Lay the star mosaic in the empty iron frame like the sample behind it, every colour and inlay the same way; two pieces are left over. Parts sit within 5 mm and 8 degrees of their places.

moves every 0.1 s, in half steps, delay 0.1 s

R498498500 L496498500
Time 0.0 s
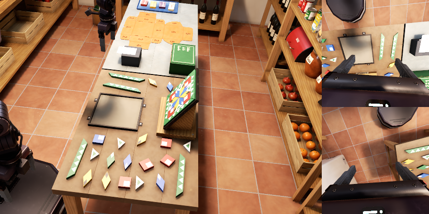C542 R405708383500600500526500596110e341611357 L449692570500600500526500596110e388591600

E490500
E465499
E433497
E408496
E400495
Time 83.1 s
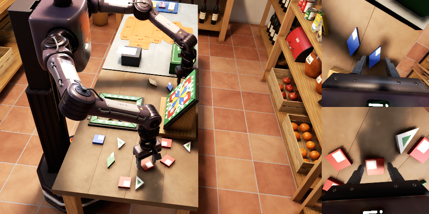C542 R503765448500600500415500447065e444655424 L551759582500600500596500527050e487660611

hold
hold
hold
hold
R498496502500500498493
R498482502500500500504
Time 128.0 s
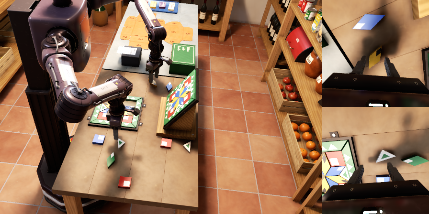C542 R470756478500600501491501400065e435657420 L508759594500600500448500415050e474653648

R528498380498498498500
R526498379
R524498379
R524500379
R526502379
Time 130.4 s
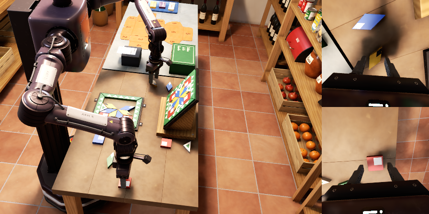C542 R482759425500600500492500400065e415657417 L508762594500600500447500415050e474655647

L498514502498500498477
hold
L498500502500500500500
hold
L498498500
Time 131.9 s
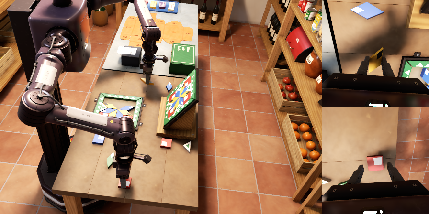C542 R482759425500600500492500400065e416656417 L497754579500600500504500400033e478656642

L435500421498406500500
L435498423498408500500
L437498423500408502500e529514427
L437500421500408502500e532486408
L437504419500406500500e527480401
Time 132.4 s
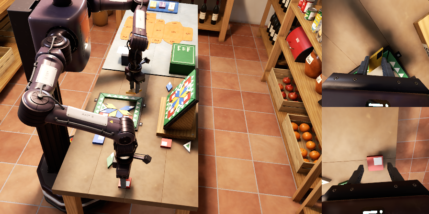C542 R482759425500600500492500400065e415657417 L480754557500600500579500439033e485661623

L443508432500416500500e516488408
L458514454498442500500e508490434
L476514477498468500500e504492463
Re506502501 L493506493500486500500
hold
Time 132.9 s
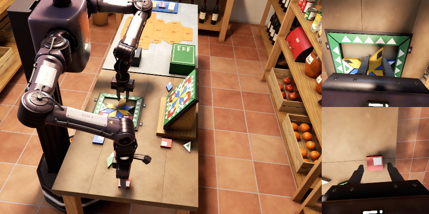C542 R482759425500600500492500400065e415657417 L469758543500600500599500490033e488658607

hold
L496500503
R498504500 L496502503
R498512500500498500500 L497508505
R498520502 L497514505
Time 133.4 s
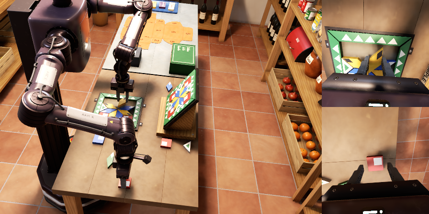C542 R482760425500600500492500400065e416657417 L468758543500600500600500490033e488659607

R498520502 L496514503
R496516503 L498516502
R496510503 L498518502
R498504502500500500477 L498514500500500500510
L498506500500500500507
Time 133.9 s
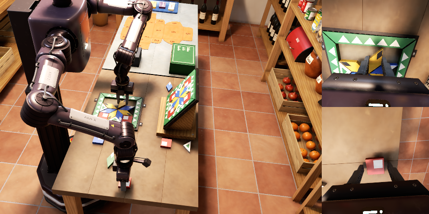C542 R482765425500600500493500400065e418657417 L468763543500600500600500490033e488661606

hold
hold
hold
hold
hold
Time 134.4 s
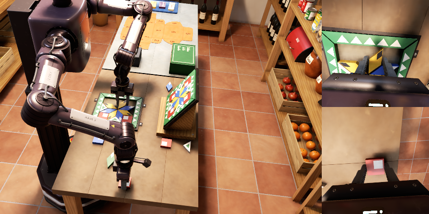C542 R482765425500600500493500400048e418657417 L468763543500600500600500490040e488662606

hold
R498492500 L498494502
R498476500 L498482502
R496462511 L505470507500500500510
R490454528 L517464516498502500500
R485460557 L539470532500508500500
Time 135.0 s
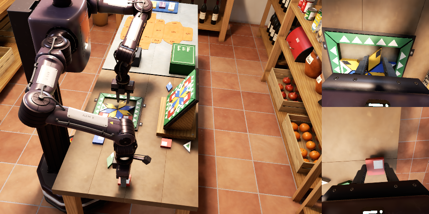C542 R481758427500600500493500400048e415657417 L470758544500600500599500490040e488658609

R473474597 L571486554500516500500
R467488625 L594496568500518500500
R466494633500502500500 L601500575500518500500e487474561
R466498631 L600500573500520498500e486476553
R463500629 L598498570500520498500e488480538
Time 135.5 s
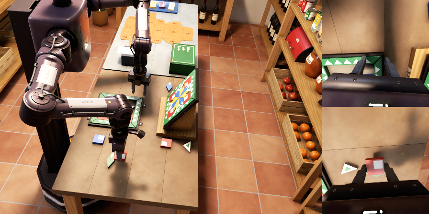C542 R473755459500600499492499400048e419657417 L495756562500600500596500473050e485651626

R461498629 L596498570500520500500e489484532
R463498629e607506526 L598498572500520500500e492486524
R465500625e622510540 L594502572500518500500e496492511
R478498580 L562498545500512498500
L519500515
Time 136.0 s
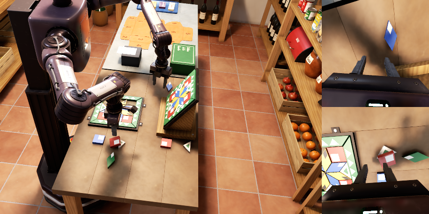C542 R465755490500600499493499400042e445659424 L519756579499600500591500458050e483648631

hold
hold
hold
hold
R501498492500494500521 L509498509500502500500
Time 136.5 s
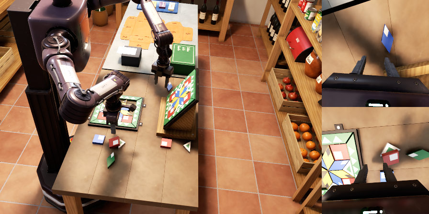C542 R464755489500600500492500400042e445659424 L519756579500600500591500458050e483648631

R499498478500488500500 L521498517500504500500
R498500458500476500500 L539500530500508500500
R499500441500468500500 L555504540500510500500
R498500450500472500500 L546510533500508500500
R497500470500482500500 L528516522500506500500
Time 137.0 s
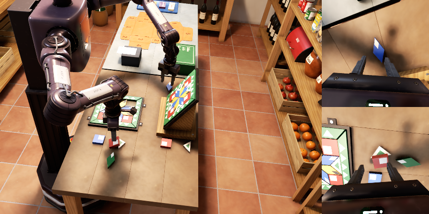C542 R465755478500600500513500401063e431658419 L530758586499600500588501452050e483649630

R498500488 L514510512
hold
hold
hold
R498498500
R498500500499498496500
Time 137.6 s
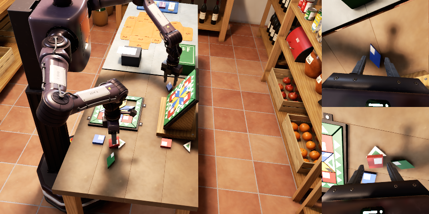C542 R465755477500600500517500401063e429658418 L532759588500600500587500451050e484650629

R496504501505498479500
R490508504510500462500
R488508502509502456500
R488506500508502458500
R495510497505502467500 L498500502
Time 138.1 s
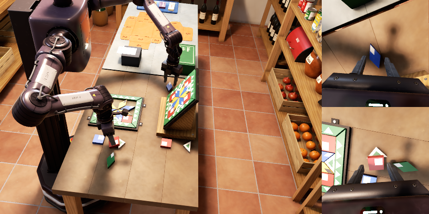C542 R463757477526596506517502402063e402655417 L531759587500600500587500451050e483650629

R506520497
R512526500
R510522502
R505514503500500498479
hold
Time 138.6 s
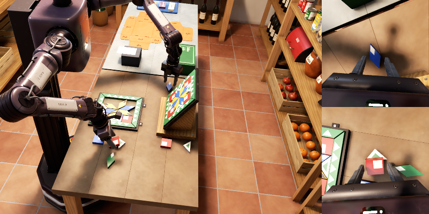C542 R465762476536593507517501401063e403655417 L532759587499600500587501451050e484650629

hold
hold
hold
hold
R498494502
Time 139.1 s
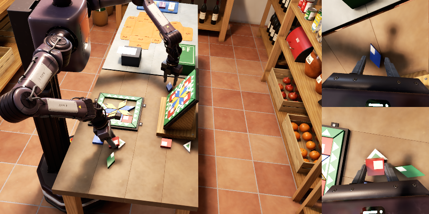C542 R465763476537593507517501401048e403655417 L532759587500600500587500451050e484650629

R498480500
R498472502501500508500
R497476505497500523500
R497480505493500533500
R500480500490500540500
